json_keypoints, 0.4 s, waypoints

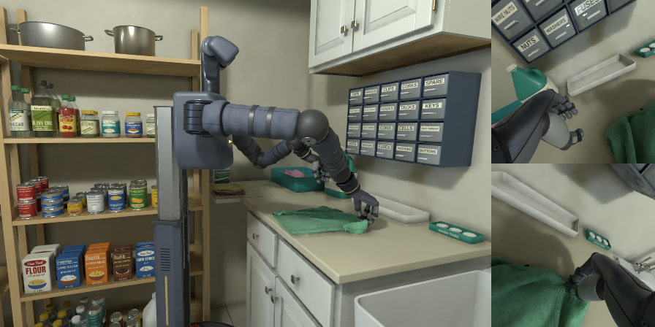R 637 -24 937, 4 7 -100, 99 16 5, 0, tips 15 41 125, 21 49 125, 4 50 127, -13 47 122, -28 49 109. L 520 212 1042, 20 -7 -98, -85 -52 -14, 28, tips 15 -25 124, 21 -68 125, 4 -69 125, -12 -69 121, -28 -71 109. Base. Camera 288 -1078 1286, -9 99 -13, 100 10 1
{"right": {"points": [631.8, -32.3, 1056.2, 627.1, -25.1, 936.1, 646.8, -22.0, 937.2], "thumb": [15.3, 40.6, 125.5], "index": [21.2, 48.8, 125.2], "middle": [4.1, 50.0, 126.9], "ring": [-12.7, 47.3, 121.8], "little": [-27.7, 48.9, 108.9]}, "left": {"points": [496.0, 220.6, 1159.3, 500.0, 199.7, 1038.8, 540.8, 224.7, 1045.5], "thumb": [15.0, -25.1, 124.1], "index": [21.1, -68.3, 125.3], "middle": [4.0, -68.6, 125.1], "ring": [-12.3, -69.3, 121.3], "little": [-27.5, -70.7, 109.2]}, "base": [0.0, 0.0, 0.000]}

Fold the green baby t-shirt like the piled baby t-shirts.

{"right": {"points": [641.5, -68.8, 1056.5, 640.4, -61.0, 936.3, 660.2, -58.2, 938.0], "thumb": [16.3, 59.2, 118.8], "index": [20.2, 41.8, 122.8], "middle": [4.7, 43.0, 123.5]}, "left": {"points": [496.2, 220.3, 1159.1, 500.2, 199.6, 1038.6, 541.0, 224.5, 1045.3], "thumb": [14.9, -25.3, 124.0], "index": [21.1, -68.2, 125.3], "middle": [4.0, -68.6, 125.7], "ring": [-12.6, -68.7, 121.7], "little": [-27.9, -70.6, 109.4]}, "base": [-0.1, 0.0, 0.000]}
